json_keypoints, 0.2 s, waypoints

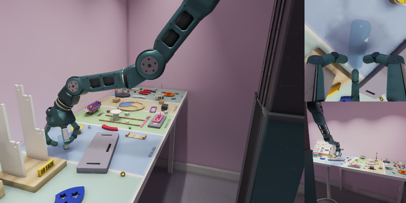R 581 112 32, 0 0 -100, -93 -37 0, 38, tips 0 -29 137, 25 15 137, -21 12 135. Base. Camera 63 665 428, 29 -91 -30, -95 -31 3
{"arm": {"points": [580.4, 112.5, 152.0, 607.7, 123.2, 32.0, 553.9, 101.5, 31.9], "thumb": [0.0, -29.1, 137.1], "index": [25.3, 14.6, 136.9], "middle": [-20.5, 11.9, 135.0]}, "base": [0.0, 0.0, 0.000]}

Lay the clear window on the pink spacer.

{"arm": {"points": [577.8, 105.9, 171.6, 597.9, 113.5, 51.5, 557.0, 97.4, 51.7], "thumb": [0.0, -25.6, 135.5], "index": [22.0, 12.4, 135.3], "middle": [-19.6, 10.9, 134.0]}, "base": [0.8, 0.0, -0.001]}
